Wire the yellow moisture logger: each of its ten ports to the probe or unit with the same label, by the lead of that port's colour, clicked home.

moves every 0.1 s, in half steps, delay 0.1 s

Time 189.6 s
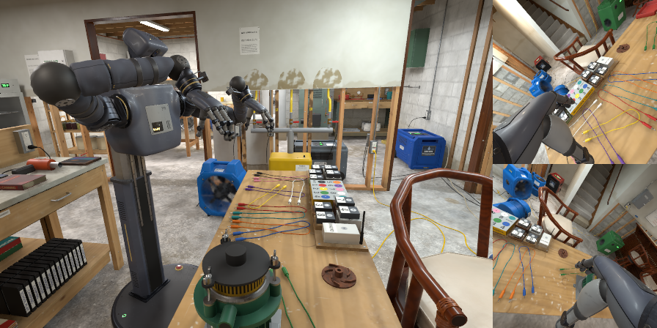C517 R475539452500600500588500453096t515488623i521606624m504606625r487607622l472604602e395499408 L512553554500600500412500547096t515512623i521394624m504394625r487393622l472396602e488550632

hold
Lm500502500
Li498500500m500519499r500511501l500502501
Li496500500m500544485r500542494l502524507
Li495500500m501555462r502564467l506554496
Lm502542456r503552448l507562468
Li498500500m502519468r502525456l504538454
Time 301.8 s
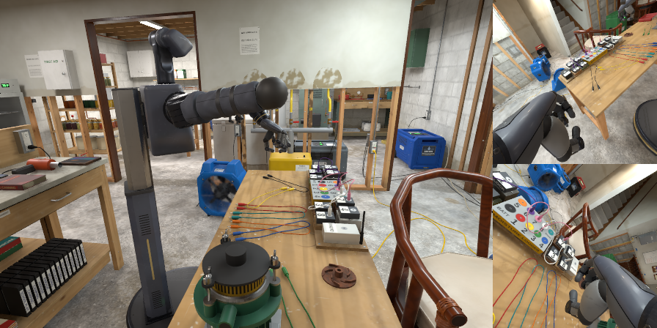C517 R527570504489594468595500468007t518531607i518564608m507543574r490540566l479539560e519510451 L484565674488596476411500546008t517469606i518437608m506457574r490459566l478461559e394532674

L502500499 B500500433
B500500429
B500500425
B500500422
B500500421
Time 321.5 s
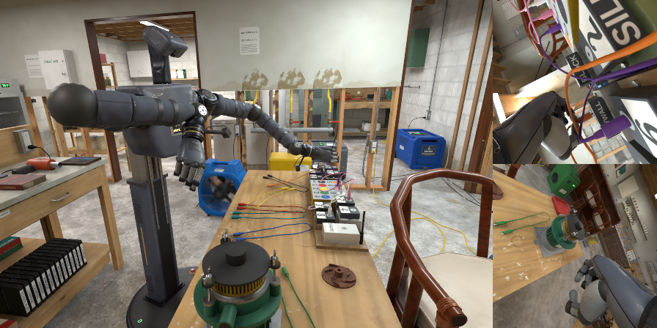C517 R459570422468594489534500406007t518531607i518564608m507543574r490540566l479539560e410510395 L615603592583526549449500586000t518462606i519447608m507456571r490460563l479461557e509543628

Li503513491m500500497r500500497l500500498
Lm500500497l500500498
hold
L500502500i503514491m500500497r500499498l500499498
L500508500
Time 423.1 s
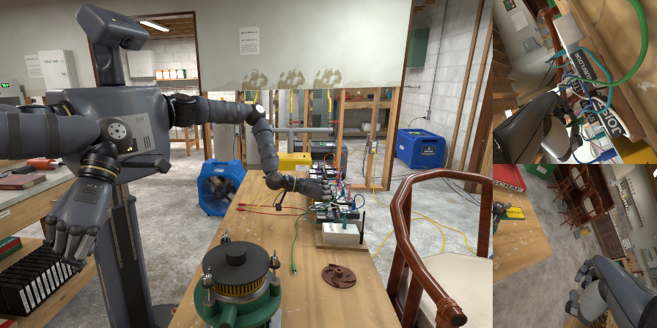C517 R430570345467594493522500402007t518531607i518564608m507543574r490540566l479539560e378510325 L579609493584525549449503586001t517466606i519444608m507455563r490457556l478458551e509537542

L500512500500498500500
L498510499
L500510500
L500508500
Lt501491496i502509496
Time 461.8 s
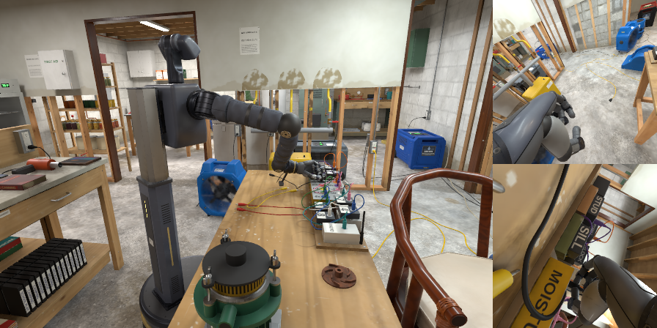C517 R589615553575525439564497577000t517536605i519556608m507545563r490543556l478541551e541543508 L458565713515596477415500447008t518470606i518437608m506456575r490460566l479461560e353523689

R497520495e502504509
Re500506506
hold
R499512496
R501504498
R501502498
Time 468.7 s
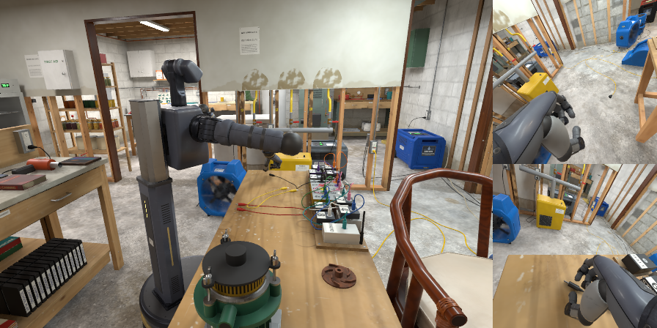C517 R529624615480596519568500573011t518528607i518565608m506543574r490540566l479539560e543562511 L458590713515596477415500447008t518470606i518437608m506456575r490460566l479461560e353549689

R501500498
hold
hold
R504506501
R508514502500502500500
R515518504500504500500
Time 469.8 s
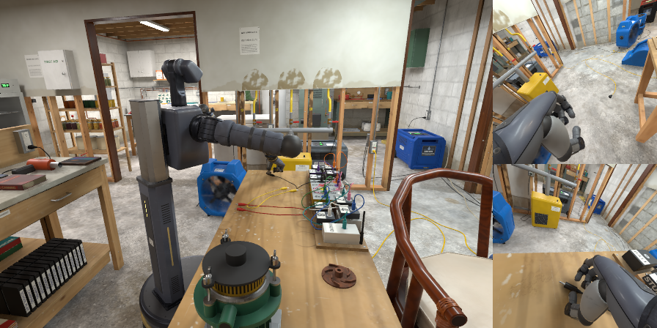C517 R534631616481596520571500570011t518528607i518565608m506543574r490540566l479539560e542565512 L458590713515596477415500447008t518470606i518437608m506456575r490460566l479461560e353549689

R500516500
R499512498
R501506498
hold
hold
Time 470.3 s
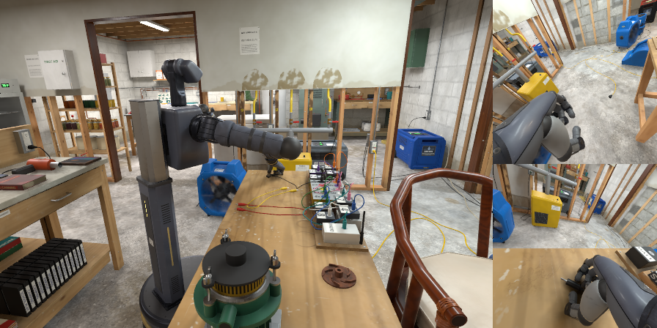C517 R534634616481596520571500570011t518528606i518565608m506543574r490540566l479539560e542567513 L458590713515596477415500447008t518470606i518437608m506456575r490460566l479461560e353549689

Rt500504500i500496500
Rt500505500i500495500
Ri500495500
Ri500495500
Ri501495500
Rt500502500i501495500
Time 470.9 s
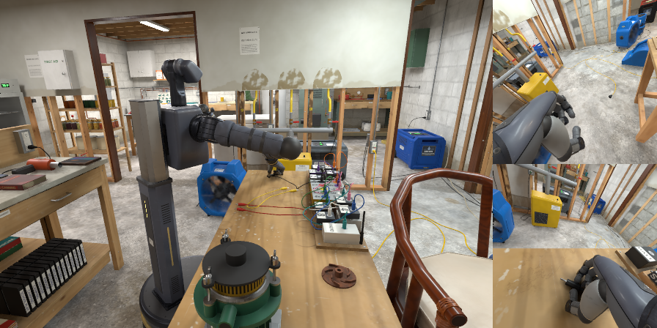C517 R534634616481596520571500570004t518533606i518560608m506543574r490540566l479539560e542567513 L458590713515596477415500447008t518470606i518437608m506456575r490460566l479461560e353549689

Ri500499500
Rt500504498i501495497m500500499r500500499l500500499
Rt501509495i502490494m500500497r500500497l500500497
R500502500t501514492i503486491
Rt501511494i502489493m500500497r500500497
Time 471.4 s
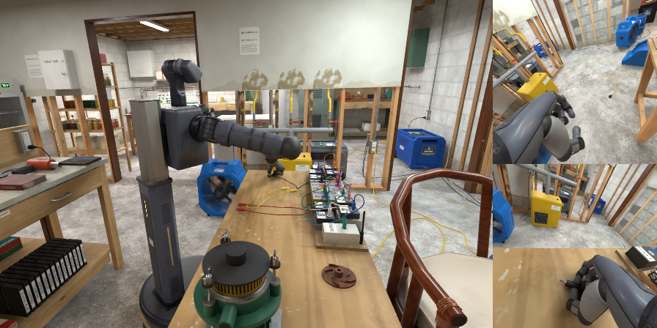C517 R534635616481596520571500570001t518534606i519556607m506543573r490540565l479539559e542567513 L458590713515596477415500447008t518470606i518437608m506456575r490460566l479461560e353549689

Rt501508497i501492497m500500497r500500497l501501498
Rt500506498i501494498m500500497l501501498
Rm500500497r500500497l501501498
R500502500t501508497i501492496m500500497r499500497l500500498
Rt501510495i502490494m500500497l500500498
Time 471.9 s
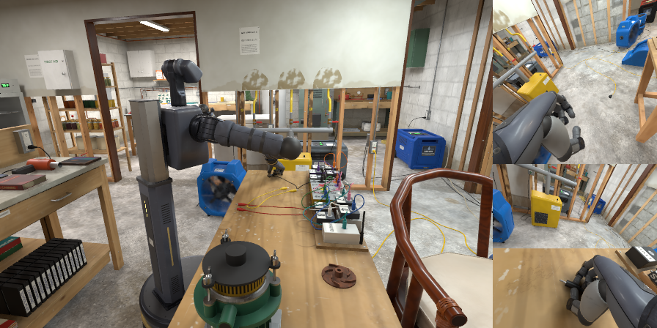C517 R534634616481596520571500570000t518535606i519556608m506544568r491540561l479540555e542567513 L458590713515596477415500447008t518470606i518437608m506456575r490460566l479461560e353549689

R500496500t501512494i502488493m500500497r500501497l500500498
R502488501498500499500t502513493i503487492m500500497r500501498l500500498
R510466501495502494500t501509495i500491495r500501498l500501498e507476506
R519444499490502491500t502506497i499494497m500501498r500501499
R539426501480504482500i501494497l500501499
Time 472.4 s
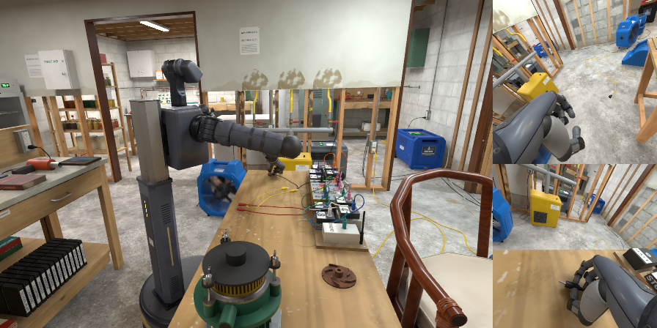C517 R535631616482597518572500570000t517535606i519555607m506544564r490541557l479541552e543564513 L458590713515596477415500447008t518470606i518437608m506456575r490460566l479461560e353549689

R560416501472506473500m500501499r500502499
R573414500464508467500t501508496i501492496 L500500500
R581414501459510463500t501510495i502491495e512440566
R583414501457510463500t501511494i502490494r499500500
R583416501456510464500t502513493i503488492
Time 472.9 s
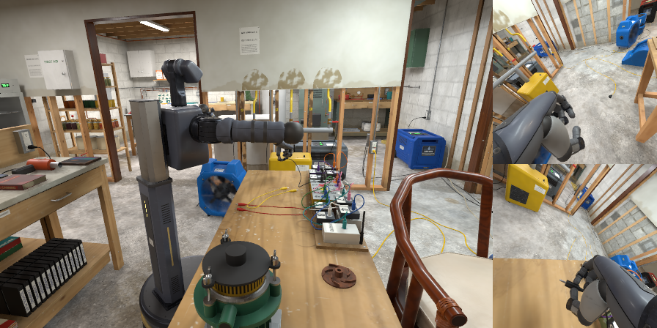C517 R553609615508599491576499565001t518535606i519556608m506545563r490543556l478542551e546551524 L458590713515596477415500447008t518470606i518437608m506456575r490460566l479461560e353549689

R585426502456510464500t502514493i503487492
R587438500456510464500t502514492
R587460500454510466500i503487492e489468574
R587482500454510466500e486482577
R587500500454508466500e484500577
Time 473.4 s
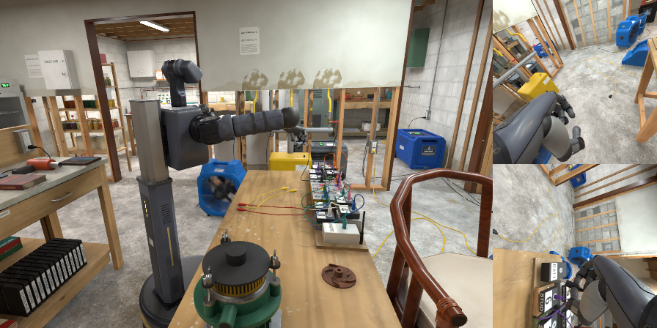C517 R577590614535579450582500558000t518535606i519556607m506545562r490543556l478542551e545539543 L458590713515596477415500447008t518470606i518437608m506456575r490460566l479461560e353549689

R588516498454508466500e482518578
R588536498455508468500
R582552499458506471500
R563560499465504477500
R544560498475502485500
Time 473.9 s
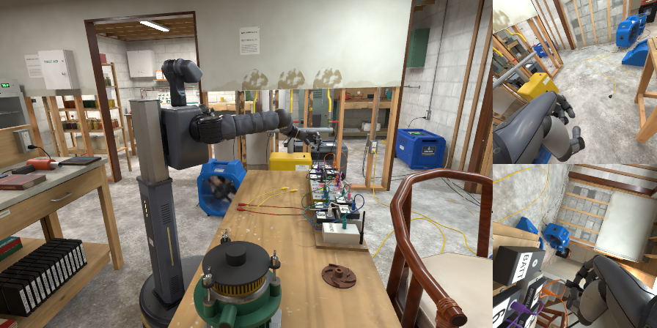C517 R603595612547535419587498550000t518535605i519556607m506545562r490543556l478542551e537550569 L458590713515596477415500447008t518470606i518437608m506456575r490460566l479461560e353549689

R525544499488500490500
R509526498495498494500
Rt501512494i502488493
R500506500t501508497i502492496
Rt501506498i501494497
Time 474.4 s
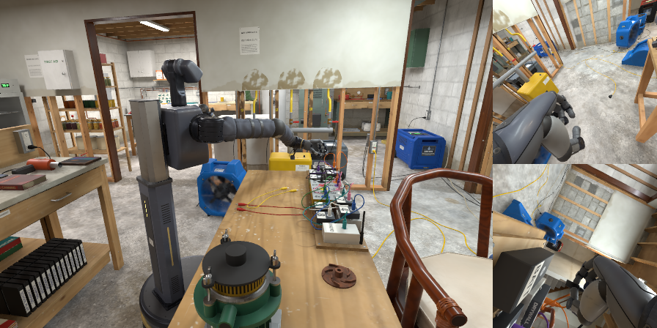C517 R608602612549525416587497550000t518535606i519556608m506545562r490543556l478542551e534556573 L458590713515596477415500447008t518470606i518437608m506456575r490460566l479461560e353549689

Rt501506497
hold
hold
R500506500
R500516500
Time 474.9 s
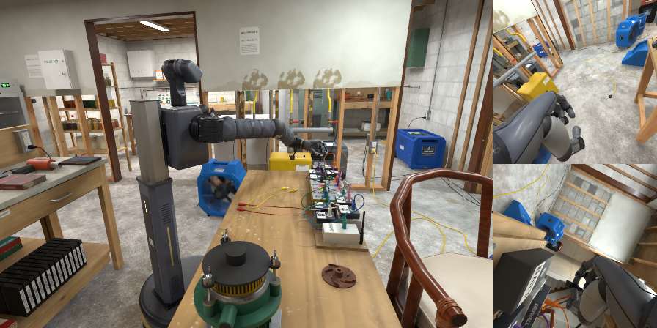C517 R608603612549525416587497550001t518534606i519556608m506545562r490543556l478542551e534556573 L458590713515596477415500447008t518470606i518437608m506456575r490460566l479461560e353549689

R501528502502500499500
R502534501503502497500
R502530501
R501520502501500498500
R500512500
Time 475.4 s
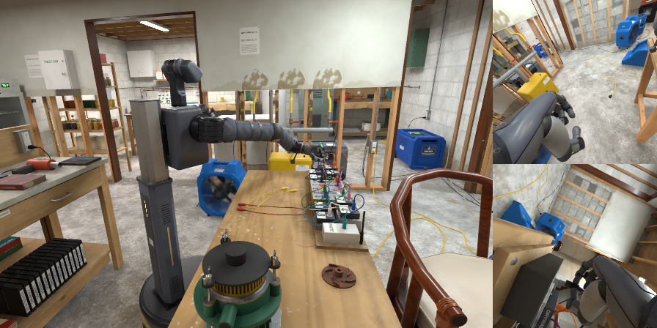C517 R608610612549525416587495549001t518534606i519556608m506545562r490543556l478542551e532562576 L458590713515596477415500447008t518470606i518437608m506456575r490460566l479461560e353549689

R501510498
R500510500
R500510500
R500508500
Rt503508496i501492495
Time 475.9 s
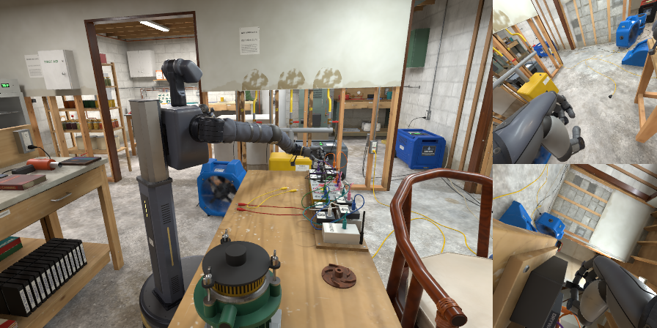C517 R608613612549525416587494549001t518535606i519556608m506545562r490543556l478542551e530565577 L458590713515596477415500447008t518470606i518437608m506456575r490460566l479461560e353549689

Rt503510495i501491494
R500504500t503511495i501489494
Rt503515492i502486492
R499508498t505523485i505480485m500500501r500500501l500500501
R497512497t505526482i506478482
